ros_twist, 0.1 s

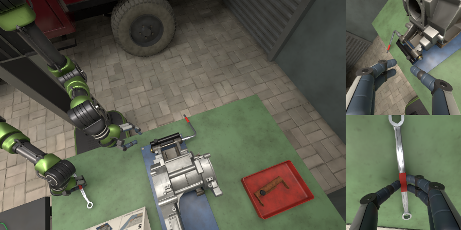R 501 69 812, -2 5 -100, -33 94 5, 8, tips 0 -13 144, 12 13 146, -12 13 146. L 431 423 1010, 1 66 -75, 64 -58 -50, 29, tips 0 23 145, 12 -22 147, -12 -22 146. Base. Camera 709 529 1682, -43 10 -90, 33 94 -5

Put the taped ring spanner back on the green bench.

right_twist: {linear: {x: 0.012, y: 0.003, z: 0.008}, angular: {x: 0.01, y: -0.01, z: 1.01}}
right_gripper: {position: 0.000}
right_thumb: {thumb_x: 0.000, thumb_y: 0.000, thumb_z: 0.000}
right_index: {index_x: 0.000, index_y: 0.000, index_z: 0.000}
right_middle: {middle_x: 0.000, middle_y: 0.000, middle_z: 0.000}
left_twist: {linear: {x: 0.000, y: 0.000, z: 0.000}, angular: {x: 0.00, y: 0.00, z: 0.00}}
left_gripper: {position: 0.029}
left_thumb: {thumb_x: 0.000, thumb_y: 0.000, thumb_z: 0.000}
left_index: {index_x: 0.000, index_y: 0.000, index_z: 0.000}
left_middle: {middle_x: 0.000, middle_y: 0.000, middle_z: 0.000}
cmd_vel: {linear: {x: 0.000, y: 0.000}, angular: {z: 0.00}}
